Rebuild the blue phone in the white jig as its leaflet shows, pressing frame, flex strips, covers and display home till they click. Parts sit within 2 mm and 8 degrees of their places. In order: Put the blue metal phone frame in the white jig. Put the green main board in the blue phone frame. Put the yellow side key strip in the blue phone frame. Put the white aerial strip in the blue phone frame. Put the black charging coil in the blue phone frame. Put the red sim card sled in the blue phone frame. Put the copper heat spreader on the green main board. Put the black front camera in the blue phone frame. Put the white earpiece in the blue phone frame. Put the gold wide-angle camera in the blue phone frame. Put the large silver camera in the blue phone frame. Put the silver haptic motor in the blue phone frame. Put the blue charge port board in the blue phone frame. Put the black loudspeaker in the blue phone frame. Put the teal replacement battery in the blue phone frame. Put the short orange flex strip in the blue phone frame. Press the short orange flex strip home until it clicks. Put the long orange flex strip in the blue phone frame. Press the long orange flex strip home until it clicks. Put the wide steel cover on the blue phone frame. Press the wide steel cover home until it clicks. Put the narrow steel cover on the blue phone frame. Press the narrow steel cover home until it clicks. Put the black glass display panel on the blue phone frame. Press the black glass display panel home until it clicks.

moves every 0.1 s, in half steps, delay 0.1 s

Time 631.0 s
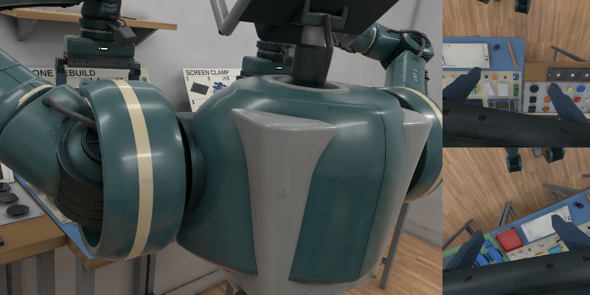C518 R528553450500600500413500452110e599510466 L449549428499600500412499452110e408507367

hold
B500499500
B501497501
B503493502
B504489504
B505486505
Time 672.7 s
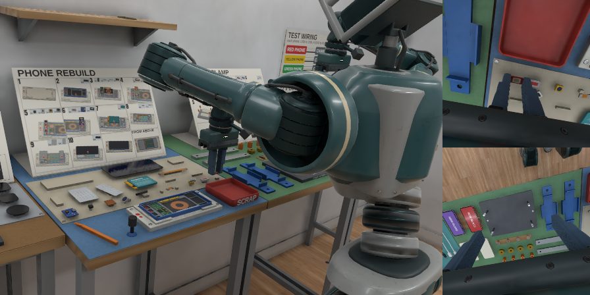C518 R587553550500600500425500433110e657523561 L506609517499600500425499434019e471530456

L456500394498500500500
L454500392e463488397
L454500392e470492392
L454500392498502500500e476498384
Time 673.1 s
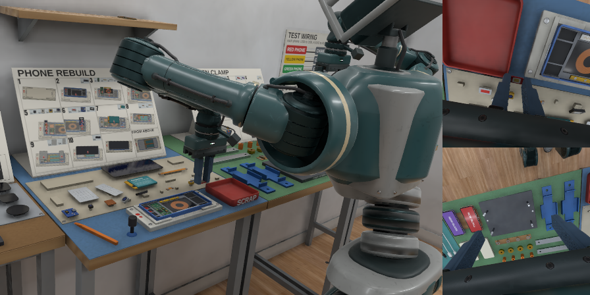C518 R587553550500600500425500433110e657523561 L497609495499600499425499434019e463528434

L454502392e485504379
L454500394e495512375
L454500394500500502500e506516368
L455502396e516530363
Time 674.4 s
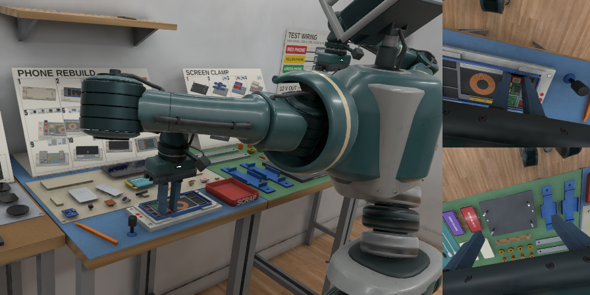C518 R587553549500600500425500433110e657523561 L481611458498600499424498434019e465537388

L500508502
hold
hold
hold
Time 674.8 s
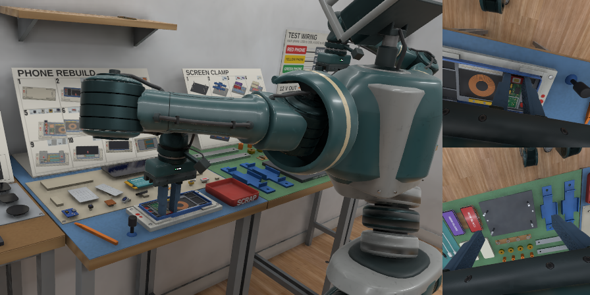C518 R587553549500600500425500433110e657523561 L481612458498600499424498434019e465537389

L500500500500502500504
hold
hold
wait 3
L500490500
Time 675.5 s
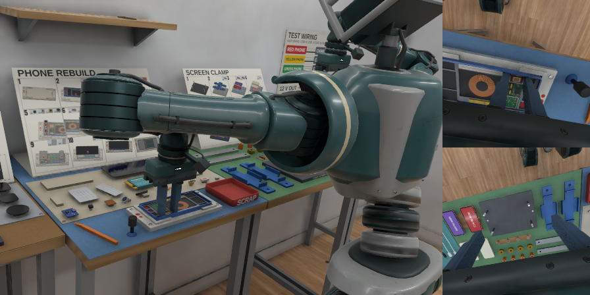C518 R587553549500600500425500433110e657523561 L481612458498600499424498435023e465537389

L496482500500500500506
L482482505
L463492509
L441498518500498500500
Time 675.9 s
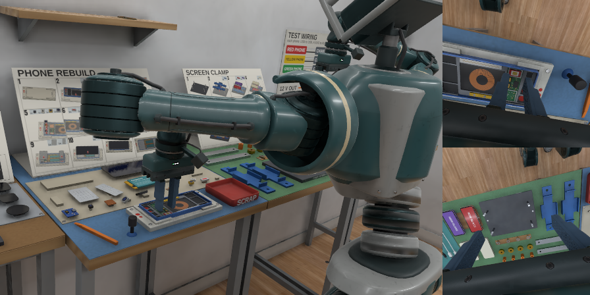C518 R587553549500600500425500433110e657523561 L477609459498600499424498435023e465536388

L422500522
L412500526
L410500526500498500500e492486529
L410502526e489490535
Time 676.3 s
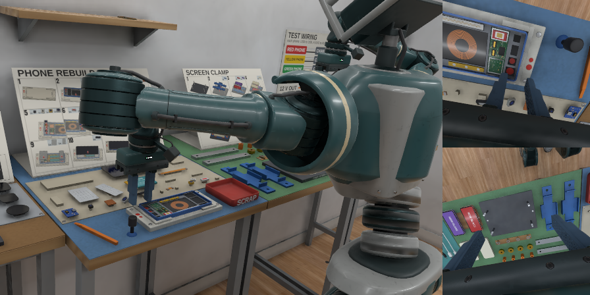C518 R587553549500600500425500433110e657523561 L460609464499600499425499434029e464535393

L418504524e489496535
L441514516
L463520509
L484514505
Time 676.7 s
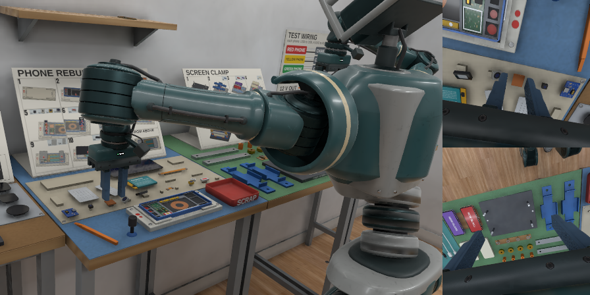C518 R587553550500600500425500433110e657523561 L447612468500600499425499434029e462535398

hold
hold
hold
L500508498500498500500
L502514498
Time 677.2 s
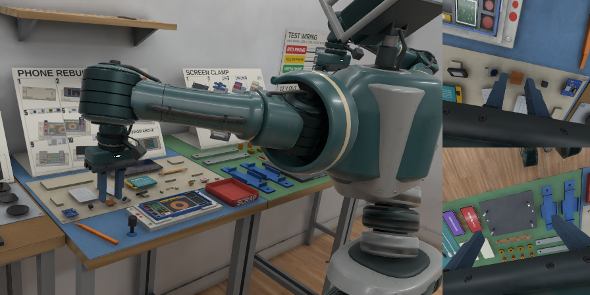C518 R587553549500600500425500433110e657523561 L446612468499600499425499434029e462535399

L502512498
hold
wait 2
L500500500500500500488
hold
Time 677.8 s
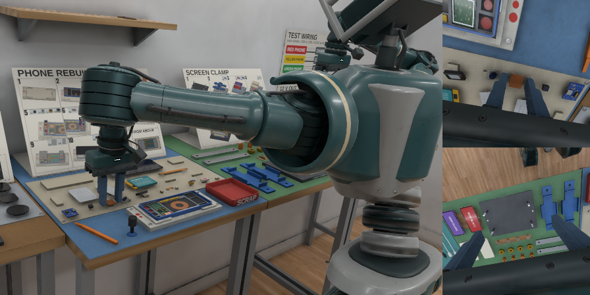C518 R587553549500600500425500433110e657523561 L446614468499600499426499433029e462536399

hold
hold
L500496500
L500486500500500500497
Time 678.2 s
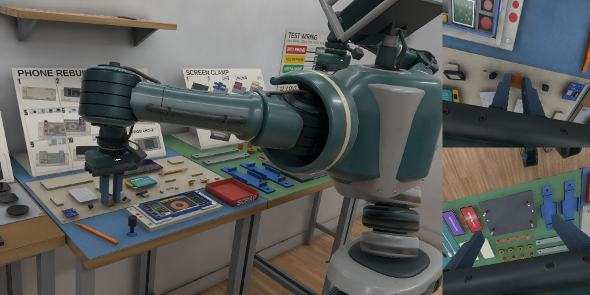C518 R587553549500600500425500433110e657523561 L446614468499600499426499433019e462536399

L506478500
L522476500
L544480497
L568490497
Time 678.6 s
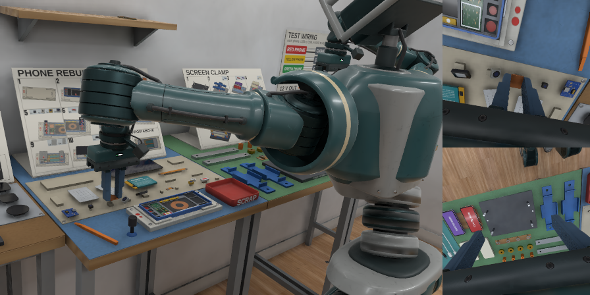C518 R587553549500600500425500433110e657523561 L449610468499600499426499433019e463534397

L586498496
L590500497
L581502496
L560508496e499494510
